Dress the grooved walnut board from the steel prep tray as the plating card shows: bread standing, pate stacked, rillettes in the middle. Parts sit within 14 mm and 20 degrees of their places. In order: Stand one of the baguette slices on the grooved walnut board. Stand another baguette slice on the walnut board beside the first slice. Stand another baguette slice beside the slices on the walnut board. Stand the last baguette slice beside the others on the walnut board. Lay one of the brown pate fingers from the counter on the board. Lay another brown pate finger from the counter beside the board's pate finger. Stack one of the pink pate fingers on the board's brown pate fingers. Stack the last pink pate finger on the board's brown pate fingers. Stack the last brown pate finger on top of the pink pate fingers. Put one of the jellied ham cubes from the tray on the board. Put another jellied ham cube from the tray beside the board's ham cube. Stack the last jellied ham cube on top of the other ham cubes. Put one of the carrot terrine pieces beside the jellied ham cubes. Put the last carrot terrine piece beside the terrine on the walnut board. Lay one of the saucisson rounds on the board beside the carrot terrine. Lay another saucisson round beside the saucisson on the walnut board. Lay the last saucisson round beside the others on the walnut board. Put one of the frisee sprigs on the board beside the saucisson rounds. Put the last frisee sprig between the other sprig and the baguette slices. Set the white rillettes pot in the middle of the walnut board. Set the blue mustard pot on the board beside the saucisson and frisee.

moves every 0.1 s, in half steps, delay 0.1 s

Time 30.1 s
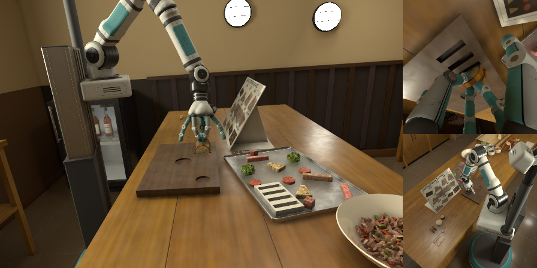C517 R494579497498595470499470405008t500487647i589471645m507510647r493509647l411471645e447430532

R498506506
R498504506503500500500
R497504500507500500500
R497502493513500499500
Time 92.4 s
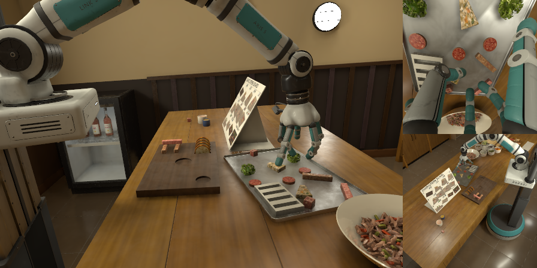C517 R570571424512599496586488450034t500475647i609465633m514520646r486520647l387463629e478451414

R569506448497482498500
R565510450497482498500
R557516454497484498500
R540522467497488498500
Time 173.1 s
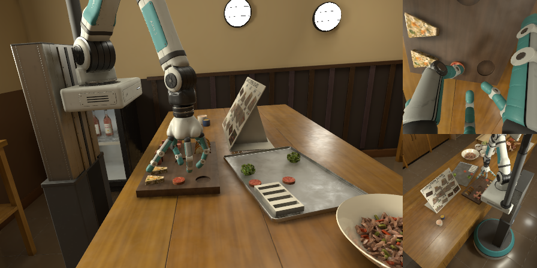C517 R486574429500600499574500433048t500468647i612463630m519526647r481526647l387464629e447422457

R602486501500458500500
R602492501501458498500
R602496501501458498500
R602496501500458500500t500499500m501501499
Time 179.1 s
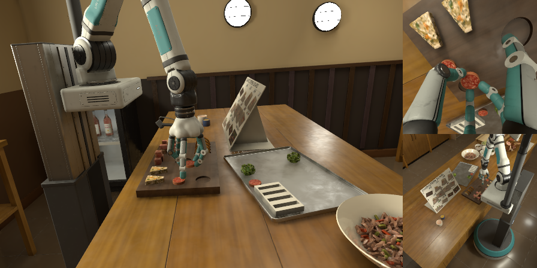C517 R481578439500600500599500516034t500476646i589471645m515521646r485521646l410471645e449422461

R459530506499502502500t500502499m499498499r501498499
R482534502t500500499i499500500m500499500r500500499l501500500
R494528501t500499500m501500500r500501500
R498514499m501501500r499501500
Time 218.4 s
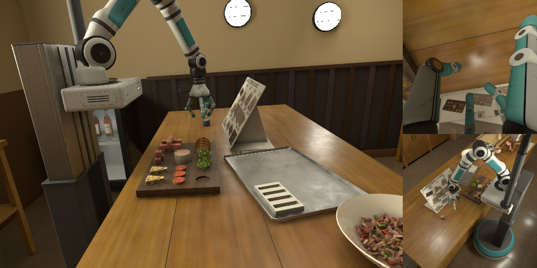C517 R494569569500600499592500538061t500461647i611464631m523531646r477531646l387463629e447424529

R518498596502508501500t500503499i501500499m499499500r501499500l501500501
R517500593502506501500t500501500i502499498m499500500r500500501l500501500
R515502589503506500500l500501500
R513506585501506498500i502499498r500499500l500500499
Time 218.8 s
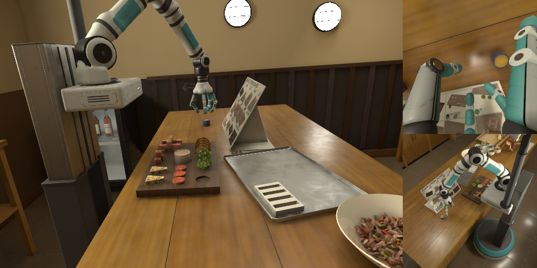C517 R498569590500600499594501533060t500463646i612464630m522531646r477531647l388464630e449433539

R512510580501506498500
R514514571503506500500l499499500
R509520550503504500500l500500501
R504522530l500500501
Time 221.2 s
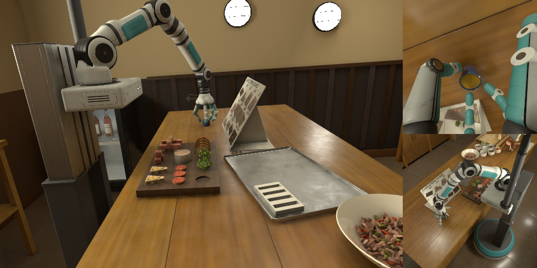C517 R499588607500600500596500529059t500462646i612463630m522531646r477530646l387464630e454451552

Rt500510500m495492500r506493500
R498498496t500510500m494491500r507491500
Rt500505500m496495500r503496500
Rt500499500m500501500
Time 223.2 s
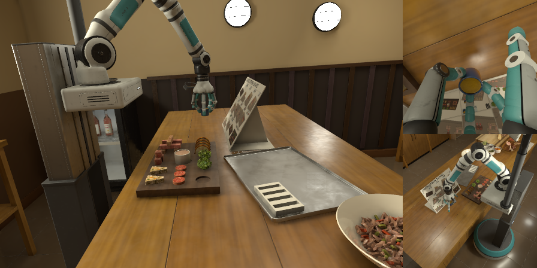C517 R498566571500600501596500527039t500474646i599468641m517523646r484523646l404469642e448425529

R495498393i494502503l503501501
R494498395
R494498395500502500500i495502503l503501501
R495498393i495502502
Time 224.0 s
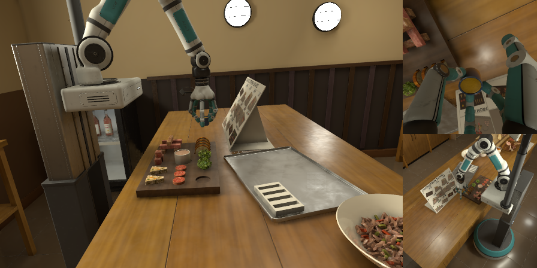C517 R497566525500600500597500523039t500474646i589471645m517523646r484523646l410471645e448416507

R496498394
R496498394498504499500
R494498395
R494498395
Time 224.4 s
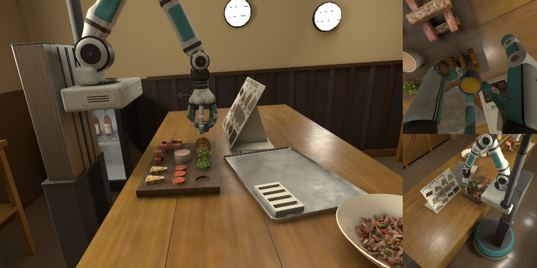C517 R496566502500600501598500521039t500474646i589471645m517523646r484523646l410471645e447414496

R495498393497502500500
R496500394497504500500
R496500394
R496498394500502500500
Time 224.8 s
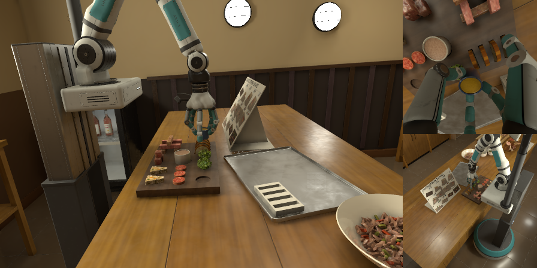C517 R495567479500600501598500519039t500474646i589471645m517523646r484523646l410471645e447414485

R495498396
R496502399497502500500
R497504404497504500500
R496508409
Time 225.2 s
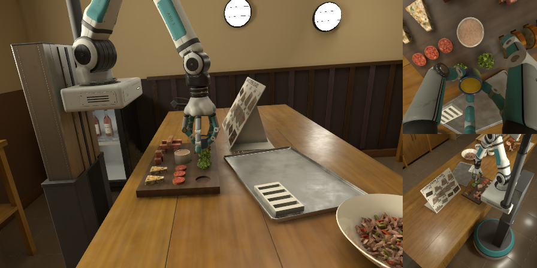C517 R494567456500600501598500518039t500474646i589471645m517523646r484523646l410471645e447416474

R495512413
R497520422498502499500
R497528432
R496534450
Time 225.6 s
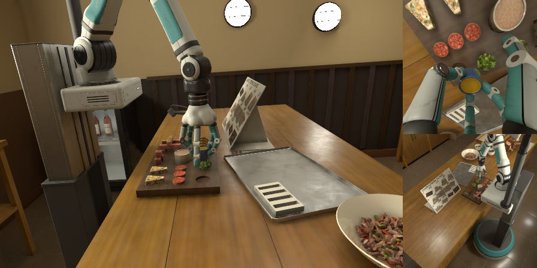C517 R494570437500600501599500516039t500474646i589471645m517523646r484523646l410471645e449420463

R499536474
R499526492
R498512499
R497500500
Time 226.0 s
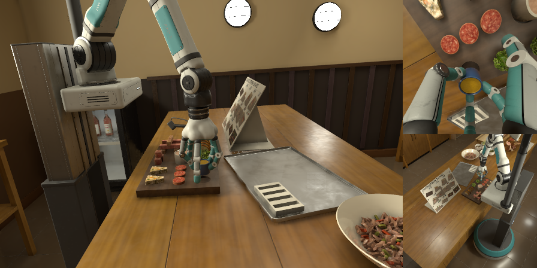C517 R494578430500600501599500516039t500474646i589471645m517523646r484523646l410471645e453426457

hold
hold
hold
Rt500510496m493492496r506492496
R498498503
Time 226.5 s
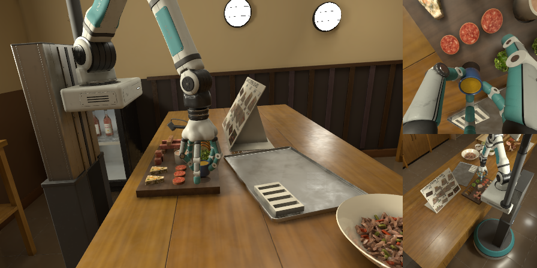C517 R494578430500600500599500516039t500474646i589471645m517523646r484523646l410471645e453426457

hold
hold
hold
R497512500500502500500
R496526502t500508497m496494497r505494497
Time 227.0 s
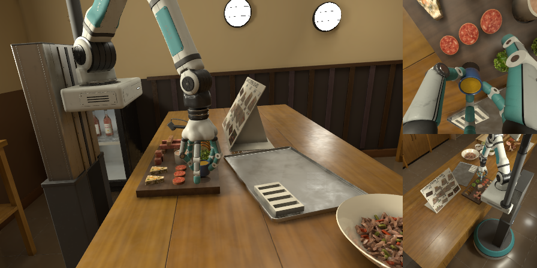C517 R494578430500600500599500516039t500474646i589471645m517524646r484523646l410471645e453426457

R496530502t500503499m498498499r502498499
R497522500t500499500m500501500r500501500
R497512500m500501500
R498504499m500501500r499501500
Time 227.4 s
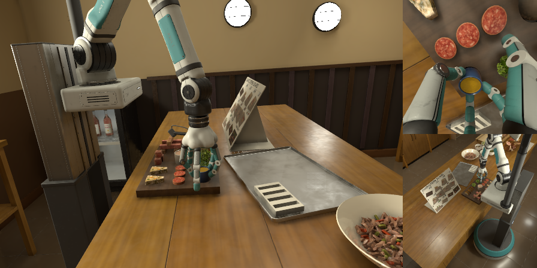C517 R493584431500600500599500515041t500472647i589471645m518524646r483523647l410471645e456430455

Rt500499500m501501500
Rt500496500i503499499m502502500r498502500l497499499
Rt500495500m503503500r498503500
Ri508497496m502502500r498503500l492497496
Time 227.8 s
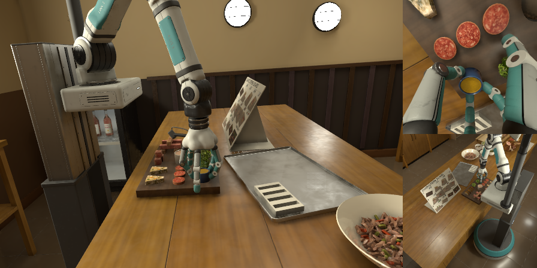C517 R493585430500600500599500515045t500470647i589471645m519526647r482524647l410471644e457430455

R499496502i514495492l487496492
R499480502i515495490m499500500l487496492
R496458502t500499500i512496491m499500500r499501500l488496491
R496432502i509497493m500499500l491497492
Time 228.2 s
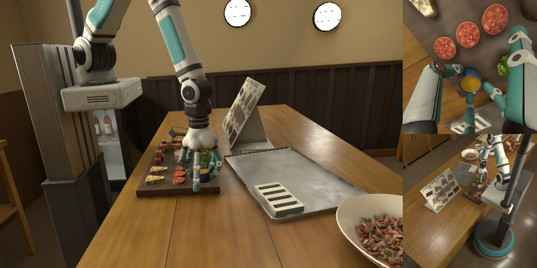C517 R493583431500600500599500515051t500467647i603467638m520528647r481527647l397467638e456429455

R492414504499500502500t500499500i506498495m501500500r499501500l496498496
R483406510t500496500i504499497m503503500r498503500l494498494
R473408520t500499500m501501500r499501500
R456416530t500496500i501500499m502503500r498503500l494498494
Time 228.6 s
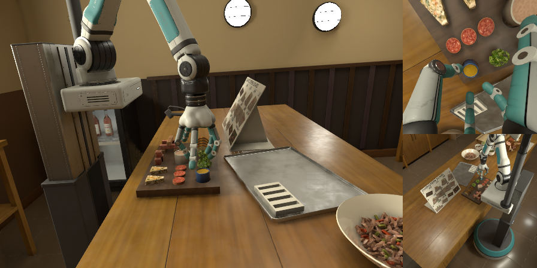C517 R492566432500600499599500515054t500465647i612464630m521528647r479529647l392465634e445418463

R443426538t500499500m500501500r499501500l496499496
R436434543t500496500m502504500r497503500
R436444543t500499500i502499498m501501500r499501500
R449458535t500496500i503499497m503503500r498503500
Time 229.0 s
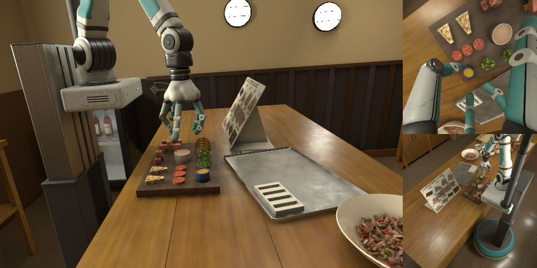C517 R481549440500600499599500515060t500462647i611464631m522531647r478531647l391465632e427407475

R467472523t500494500m504505500r496505500
R484486508t500491500i501499499m506508500r495508500
Rt500489500i501499499m506509500r494509500
Rt500489500m507510500r493509500
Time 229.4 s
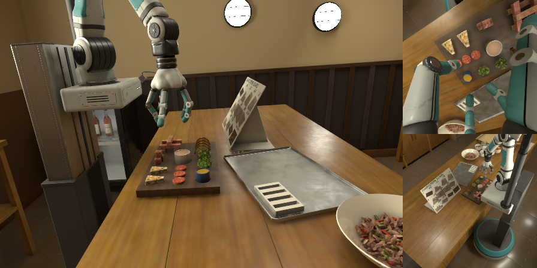C517 R472542445500600499599500515073t500455647i612464630m526536647r474536647l391465633e416404482

R500500500t500490500i501500499m506508500r494508500
hold
Rm502503500
hold
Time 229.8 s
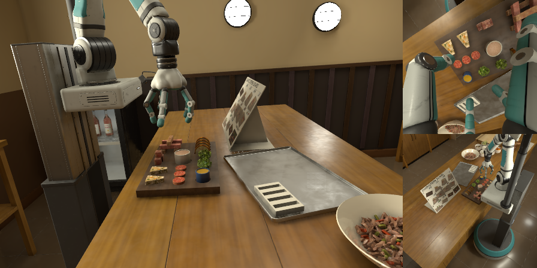C517 R473543445499600500599501515097t500443647i612463630m533546647r467545647l391465633e416404482

hold
hold
hold
hold
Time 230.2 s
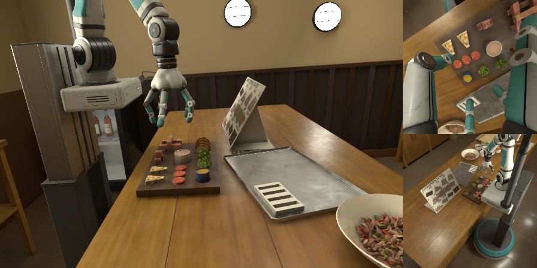C517 R473543445499600500599501515099t500442647i611464631m534547647r466546647l391465633e417404482

hold
hold
hold
hold
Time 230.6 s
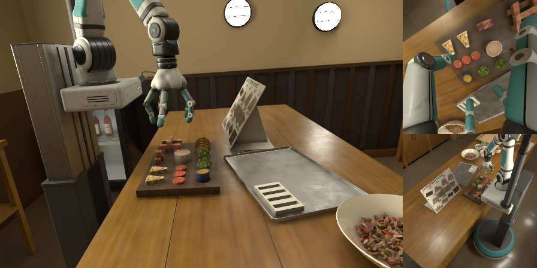C517 R473543445499600500599501515099t500442647i611464631m534547647r466546647l391465633e417404482

done
